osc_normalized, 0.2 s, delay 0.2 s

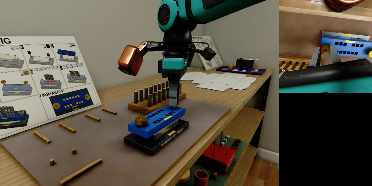R 529 -191 87, 0 0 -100, -30 95 0, 27. Camera 288 272 258, 60 -75 -28, -79 -62 -1

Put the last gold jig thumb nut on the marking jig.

[0.001, 0.000, -0.002, 0.012, 0.004, -0.638, 1.00]
